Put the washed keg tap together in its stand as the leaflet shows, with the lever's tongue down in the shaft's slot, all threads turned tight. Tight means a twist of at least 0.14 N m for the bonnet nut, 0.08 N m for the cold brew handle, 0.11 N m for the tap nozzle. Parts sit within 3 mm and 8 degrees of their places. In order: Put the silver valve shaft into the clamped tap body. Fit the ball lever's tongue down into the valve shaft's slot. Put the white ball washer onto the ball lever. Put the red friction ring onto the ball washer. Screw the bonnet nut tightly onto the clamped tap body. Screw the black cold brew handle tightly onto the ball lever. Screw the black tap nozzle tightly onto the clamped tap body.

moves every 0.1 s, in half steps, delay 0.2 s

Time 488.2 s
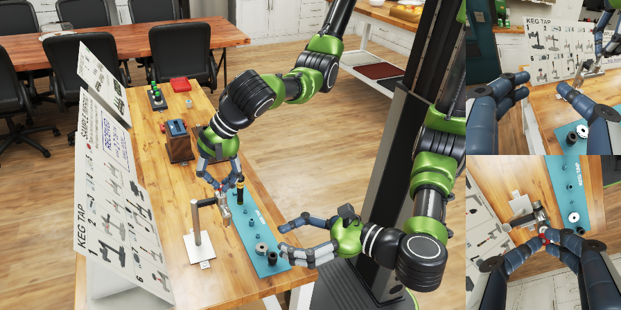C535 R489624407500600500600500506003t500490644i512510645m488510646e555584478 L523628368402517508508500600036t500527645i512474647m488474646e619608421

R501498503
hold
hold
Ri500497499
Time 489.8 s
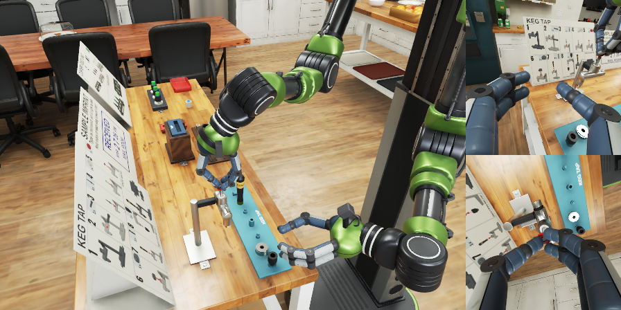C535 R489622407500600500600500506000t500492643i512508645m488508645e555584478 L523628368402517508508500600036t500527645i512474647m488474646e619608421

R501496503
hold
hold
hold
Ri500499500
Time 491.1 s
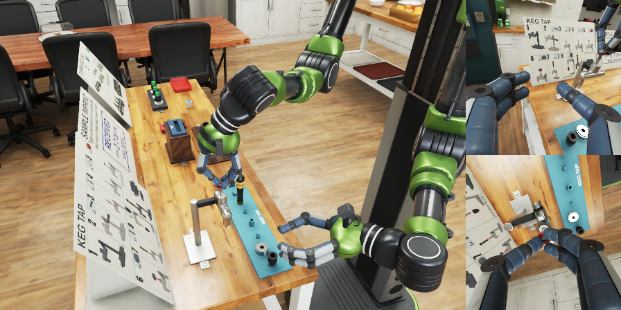C535 R489622408500600500600500506000t500491644i512508646m488508645e555585478 L523628368402517508508500600036t500527645i512474647m488474646e619608421

R501504503
hold
Rt500501500i500499500m500499500
Rt500503500i500498500m500498500
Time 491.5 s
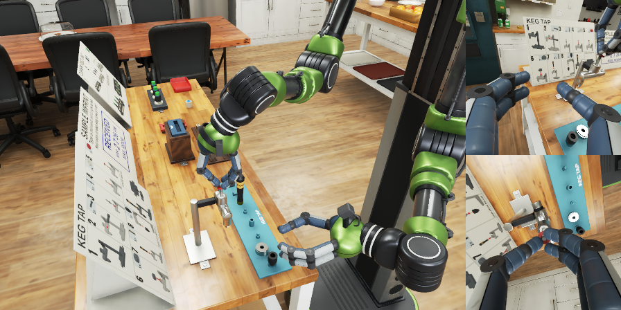C535 R489623408500600500600500506001t500491644i512509645m488508645e555585479 L523628368402517508508500600036t500527645i512474647m488474646e619608421

Rt500498501i500501501m500501501
Rt500497502i500502501m500503501
hold
Rt500492501i500508501m500509501
R501496503t500489500i500511500m500511500
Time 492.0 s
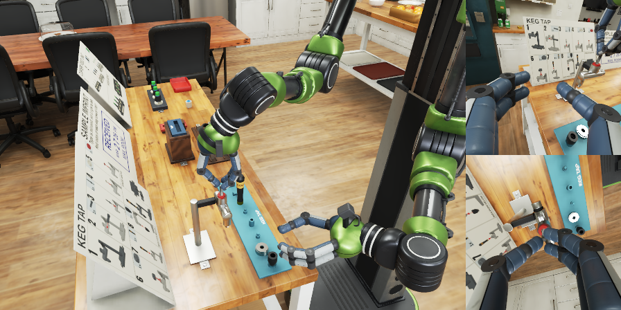C535 R489623408500600500600500506003t500489645i512509646m488509646e555585479 L523628368402517508508500600036t500527645i512474647m488474646e619608421

R501494503t500491500m500509500
hold
R503490504
R504476505
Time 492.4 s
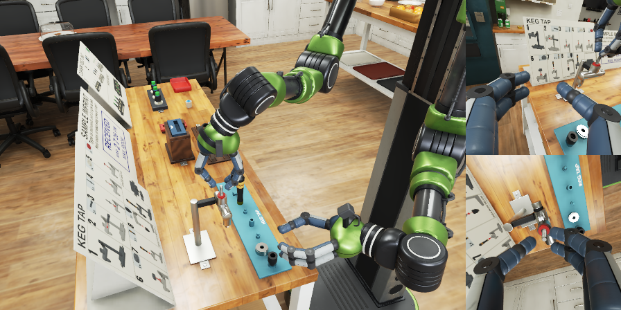C535 R489622408500600500600500506022t500480646i512519646m488519646e555585478 L523628368402517508508500600036t500527645i512474647m488474646e619608421

R517468502t500493500i500506500m500507500
R545476497t500491500i500509500m500509500
R576498493
R599528489
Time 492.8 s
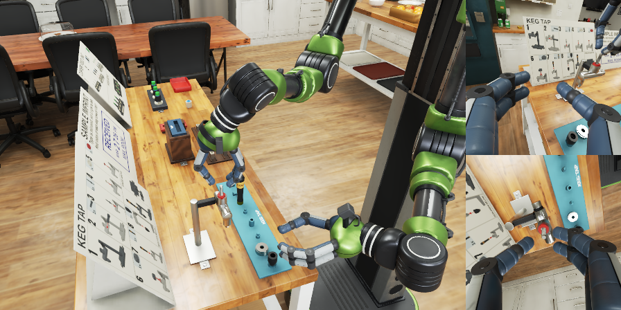C535 R490619408500600499600500506030t500476646i512523646m488523646e556585478 L523628368402517508508500600036t500527645i512474647m488474646e619608421

R602556487
R589584487
R568606487
R548624487
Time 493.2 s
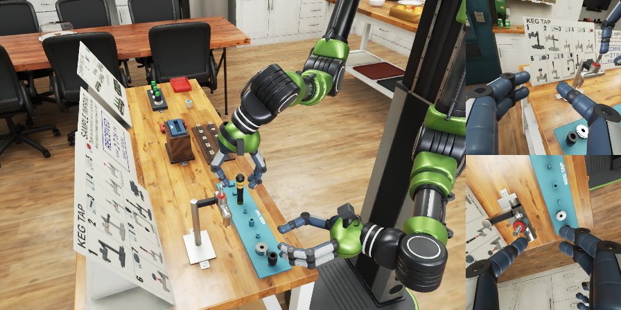C535 R504624405500600500600500505042t500470646i512529646m488529647e564590480 L523628368402517508508500600036t500527645i512474647m488474646e619608421

R534636487
R527642487
R524636490500500500500
R520616493
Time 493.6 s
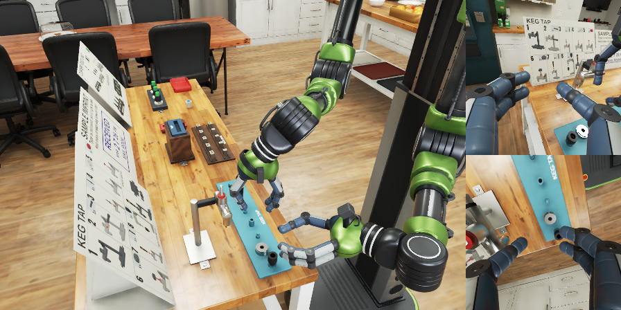C535 R511643403500600500600500505042t500470646i512529646m488529647e567591481 L523628368402517508508500600036t500527645i512474647m488474646e619608420

R516586495
R510552499
hold
R504508502
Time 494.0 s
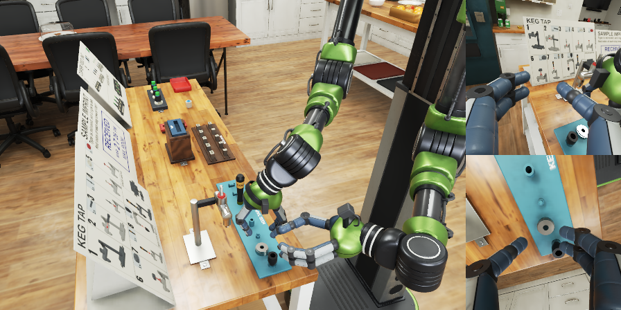C535 R514660401500600501600500505042t500470646i512529646m488529647e568590479 L523628368402517508508500600036t500527645i512474647m488474646e619608421

hold
hold
R504522502
R502542501
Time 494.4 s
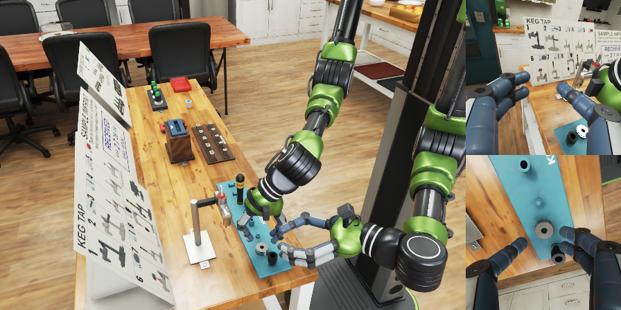C535 R514662401500600500600500505042t500470646i512529646m488529647e568590479 L523628368402517508508500600036t500527645i512474647m488474646e619608421

R502556501
R501552503t500505500i500496500m500496500
R501538503t500511500i500489500m500489500
R503526504t500504499i500498500m500497500
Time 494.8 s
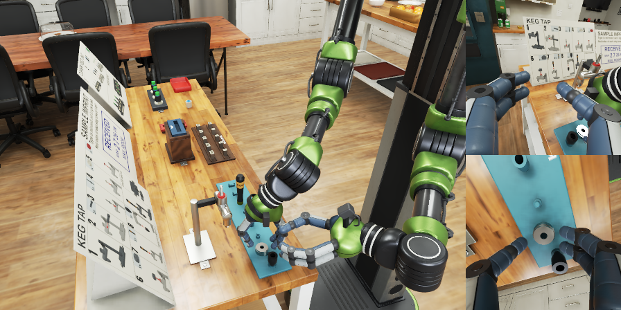C535 R515669401500600500600500505042t500470646i512529646m488529647e567589478 L523628368402517508508500600036t500527645i512474647m488474646e619608421

Rt500503500i500498500m500498500
Ri500495500m500496500
Rt500499500i500495500
Ri500495500m500495500
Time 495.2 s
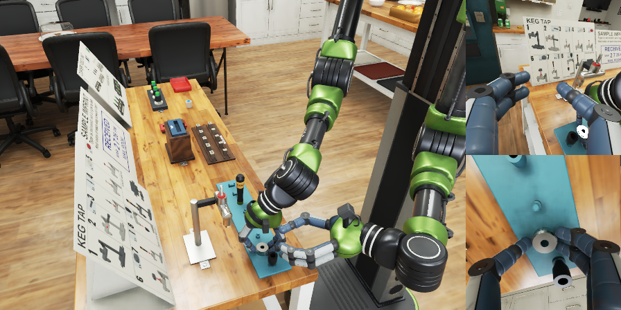C535 R515673401500600500600500505030t500476645i512523646m488523647e566587476 L523628368402517508508500600036t500527645i512474647m488474646e619608421

Rt500504499i500499499m500499499
R499498502t500511497i500497498m500496498
R499488502t500516495i500493497m500493497
R501470503i500491497m500491497
R498442504t500511496m500490497
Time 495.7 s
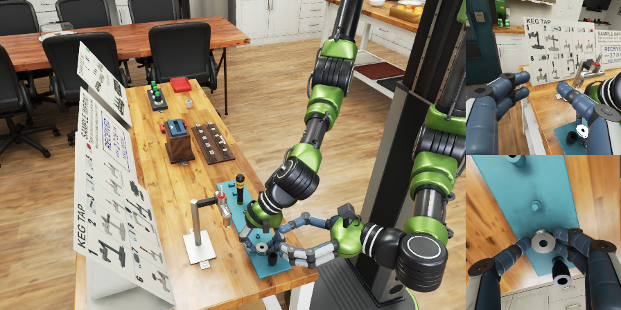C535 R515673401500600500600500505026t500478645i512521646m488521646e566587476 L523628368402517508508500600036t500527645i512474647m488474646e619608420

R494416508i500490497
R484392512
R476372515
R471362516
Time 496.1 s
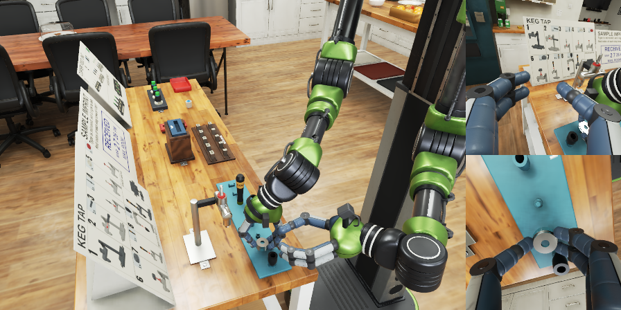C535 R514666401500600500600500505025t500479644i512522646m488521646e567589478 L523628368402517508508500600036t500527645i512474647m488474646e619608421

R468358517
R467356519
R467358519
R465368518500496500500
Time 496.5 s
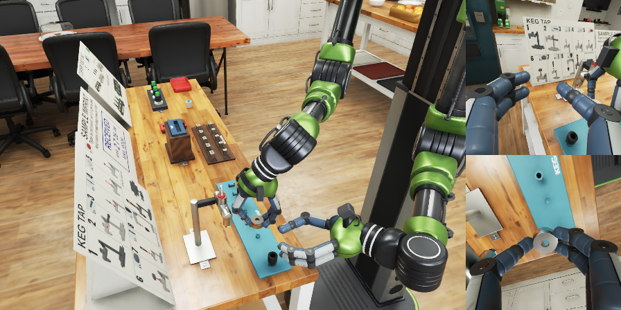C535 R509644403500600500600500505025t500479644i512522646m488521646e566591481 L523628368402517508508500600036t500527645i512474647m488474646e619608420

R465384515500490500500
R462414516500480500500
R458442514500472500500
R458468511500464500500
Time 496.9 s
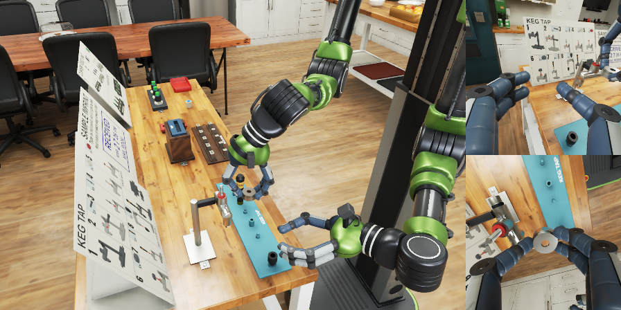C535 R505626405500600500600500507025t500479644i512522646m488521646e564590480 L523628368402517508508500600036t500527645i512474647m488474646e619608420

R454488509500458500500
R452500508500454500500
R452508508500452500500
R460508508500458500500
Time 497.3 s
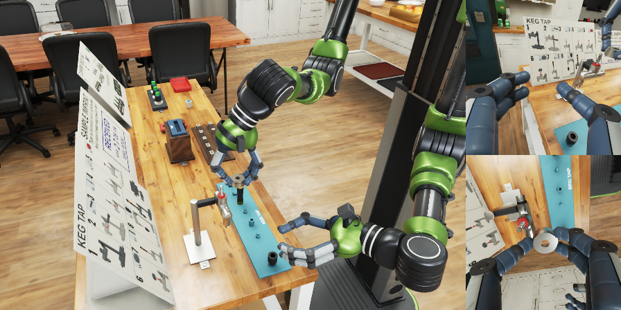C535 R497619407500600500596500527025t500479644i512522646m488521646e559588481 L523628368402517508508500600036t500527645i512474647m488474646e619608421

R467508507499466502500
R481504506497478501500
hold
hold
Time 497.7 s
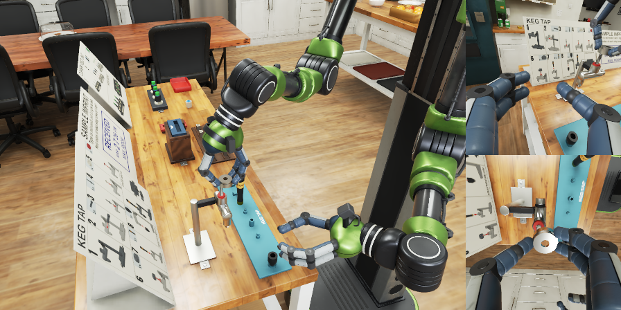C535 R491621407500600500588500547025t500479644i512522646m488521646e556588483 L523628368402517508508500600036t500527645i512474647m488474646e619608421

R501498503
hold
hold
hold
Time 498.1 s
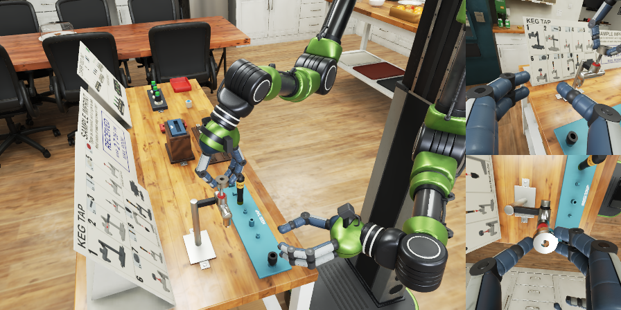C535 R490621408500600499587500550025t500479644i512522646m488521646e556588483 L523628368402517508508500600036t500527645i512474647m488474646e619608421

R499500502502498501500
R497504501
R497506501
R499510502500500500500
R501510503
R503512504
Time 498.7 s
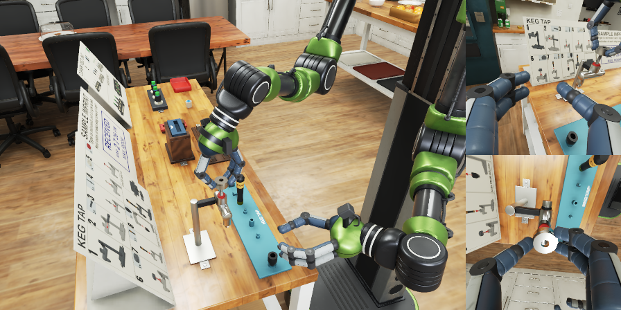C535 R489622407500600500586500551025t500479644i512522646m488521646e555588483 L523628368402517508508500600036t500527645i512474647m488474646e619608421

R503512504
R503510504
R502510501
R502508501t500510497i500489497m500489497
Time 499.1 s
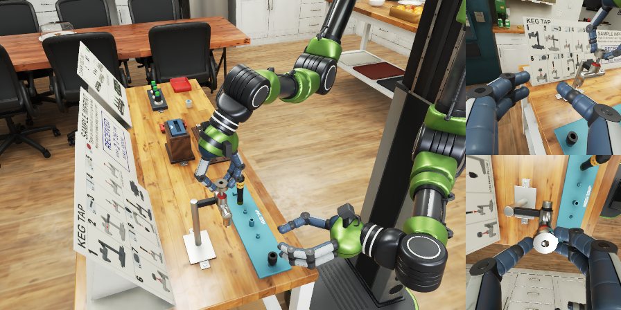C535 R489624407500600500586500550025t500479644i512522646m488521646e556588483 L523628368402517508508500600036t500527645i512474647m488474646e619608421

R502508501
R503510504
R503512504
R502514505
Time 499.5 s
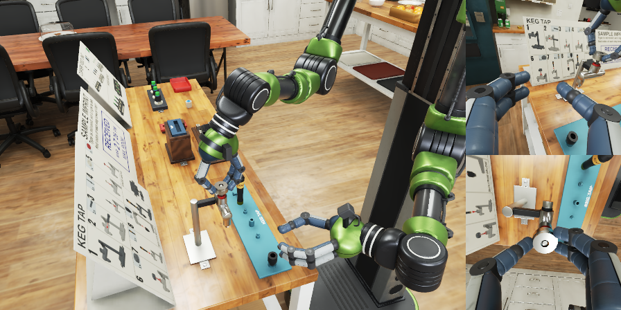C535 R489626407500600500586500550025t500479645i512521646m488521646e556588483 L523628368402517508508500600036t500527645i512474647m488474646e619608421

R503514504
R501514503
R501512503
R501512503
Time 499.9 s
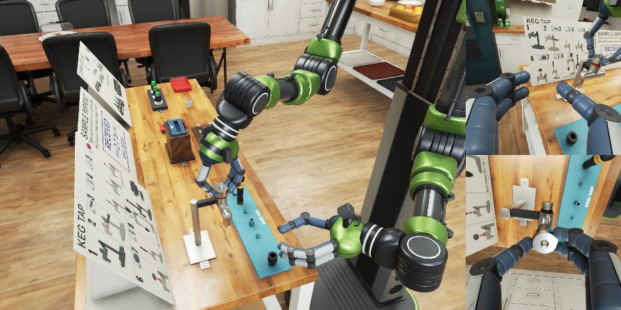C535 R489628407500600500586500550025t500479645i512521646m488521646e556589484 L523628368402517508508500600036t500527645i512474647m488474646e619608421

R503514504
R503512504
hold
hold
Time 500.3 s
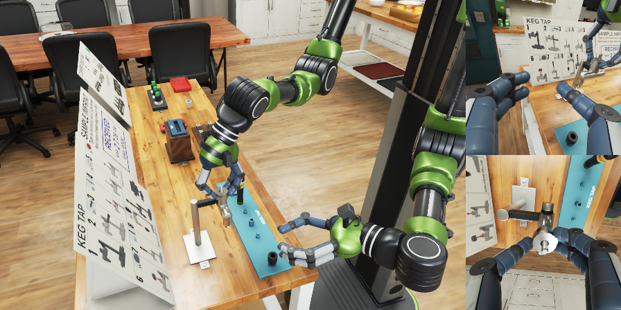C535 R489631407500600500586500550025t500479645i512521646m488521646e556589484 L523628368402517508508500600036t500527645i512474647m488474646e619608421

R501502503
R501498503
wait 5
R501500503500506500500
R501500503500538500500t500515495i500487496m500487495
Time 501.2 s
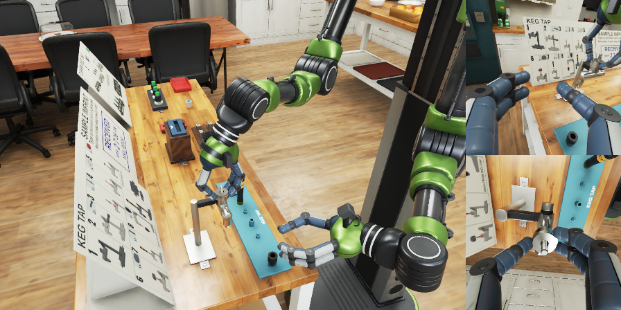C535 R489631407500600500586500550025t500479645i512521646m488521646e556589484 L523628368402517508508500600036t500527645i512474647m488474646e619608420

R501502503500578500500t500516494i500486495m500486495
R500502504500612500500
R500502504500630500500
R500500504499636502500
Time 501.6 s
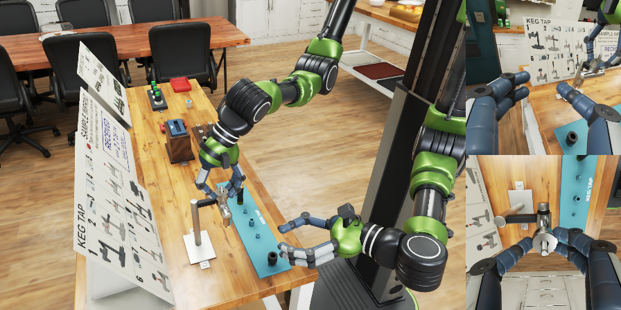C535 R489631407501600500595499530024t500479645i512520646m488520646e556588483 L523628368402517508508500600036t500527645i512474647m488474646e619608421

R501500503501630503500t500512496i500490497m500489497
R495502488501590503500t500504499i500496499m500496499
R494502474501546503500t500499500i500501500m500501500
R510502464502510501500t500498500i500502500m500502500
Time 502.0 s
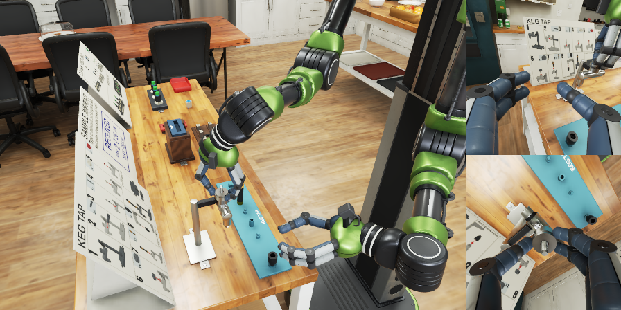C535 R489631408501600499590499457025t500479645i512521646m488520646e553578472 L523628368402517508508500600036t500527645i512474647m488474646e619608421

R534500466500490500500t500497500i500501500m500504500
R550500504500484500500
R553498549500480500500i500501500
R531500582500480500500t500505499
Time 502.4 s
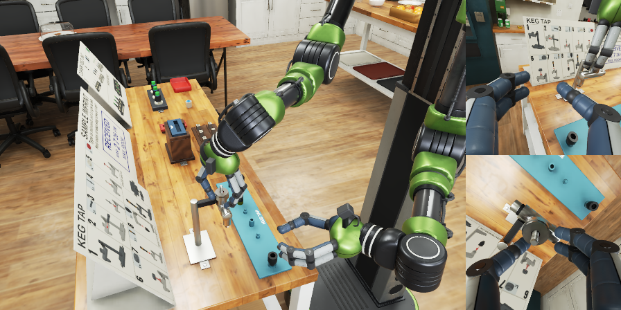C535 R491631402500600500590500455036t500470646i512524646m488523646e553575469 L522628367402518508508500600036t500527645i512474647m488474646e619608420

R504502590501480498500t500512498
R468498560499480497500t500516497
R436498518501480498500t500508498m500501500
R431500468500480500500t500500501i500501500
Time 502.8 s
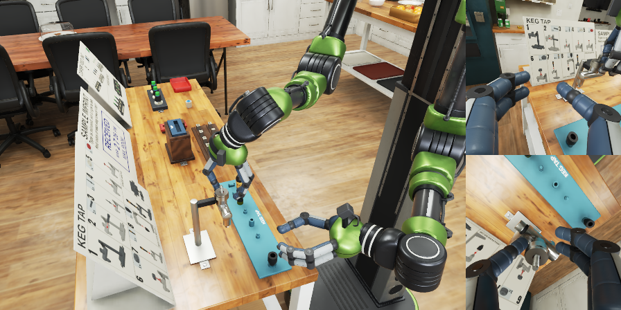C535 R493631414500600499594500465032t500475645i512524646m488524646e557586479 L523627368402517508508500600036t500527645i512474647m488474646e619608421

R447502430500480500500t500496501i500502500m500502500
R482498415499482502500t500496501m500492499
R518496421499482502500i500498500m500486499
R549496456499482502500i500487498m500491499
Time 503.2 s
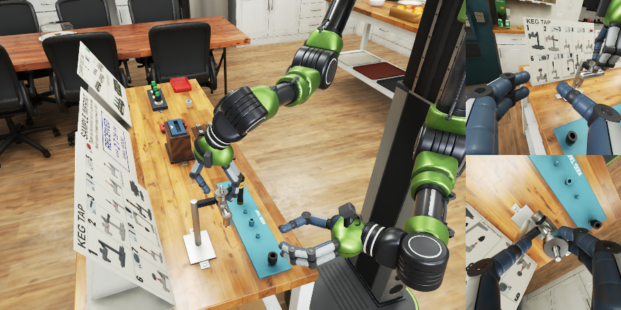C535 R486632407501600500597499476043t500474645i512537648m488532647e551578473 L523628368402517508508500600036t500527645i512474647m488474646e619608420

R570498501499482502500i500489498m500498500
R567498549497480501500i500497499m500501500
R544496583497480501500i500500501
R504498590500480500500i500502501
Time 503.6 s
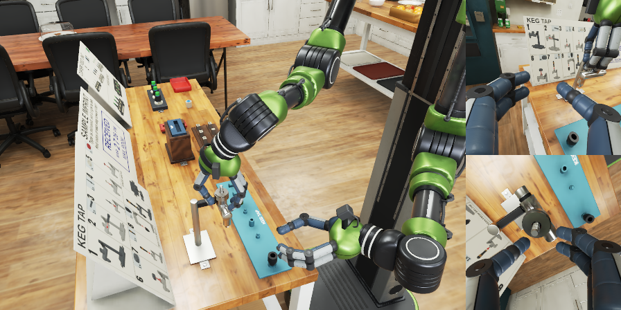C535 R493632402500600500599500485034t500473645i512524646m488524646e556582474 L522628367402517508508500600036t500527645i512474647m488474646e619608421

R474502586503482499500t500510499
R450500543501482498500t500514498
R435498495500482500500t500506499
R446500448500480500500t500501500
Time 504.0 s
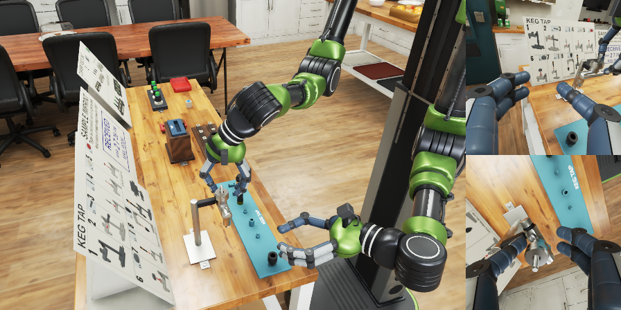C535 R491631414500600500600500496036t500473645i512526647m488525646e558589483 L523628368402517508508500600036t500527645i512474647m488474646e619608421

R471500419500480500500
R510498414499480502500t500498500
R542498430497482501500t500499500m500485498
R561496471497482501500i500488498
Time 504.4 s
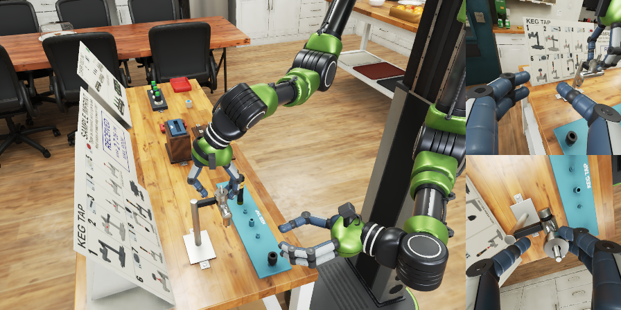C535 R486632406501600501600499507044t500474645i512537648m488533647e553582477 L523628368402517508508500600036t500527645i512474647m488474646e619608420

R567498518497482501500i500488498m500498500
R549498565499482502500i500497499
R517498591499480502500
R476498587500480500500m500501500
